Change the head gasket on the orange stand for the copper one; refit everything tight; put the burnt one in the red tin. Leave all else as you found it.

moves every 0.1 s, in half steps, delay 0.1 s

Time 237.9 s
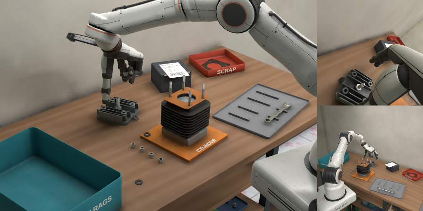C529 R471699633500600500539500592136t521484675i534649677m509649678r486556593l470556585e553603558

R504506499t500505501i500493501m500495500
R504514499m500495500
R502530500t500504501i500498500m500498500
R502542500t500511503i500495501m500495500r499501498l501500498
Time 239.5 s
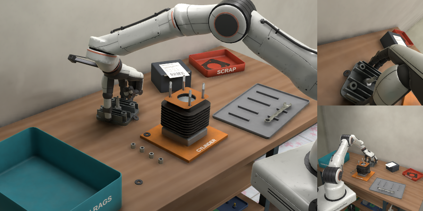C529 R472716633500600500540500592110t522500676i534632678m509631678r486557594l470556585e549610559

Rt500514501i499491501m500494500r500500497l501500497
Rt500524501i499487501m500489499r500500496l501500496
Rt500527501i499487501m500487499r500500496
Rt501527500i499486500m500486499r500500496l501501496
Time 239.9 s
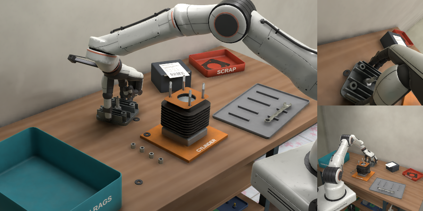C529 R472716633500600500540500592106t521502677i534630678m509630678r486557590l470556581e549610559

Rr500500496
Rr500500496l501501497
Rr500501496l500501497
hold
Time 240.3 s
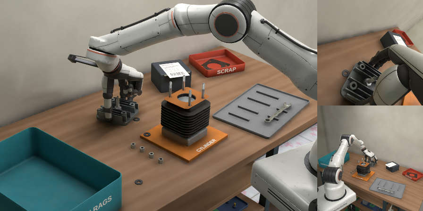C529 R472716633500600500540500592106t522502677i533630678m509630678r486557586l470557578e549610559

R502494500r500501496l500501497
R502490500
R502486500r499501497l500501497
R504476497
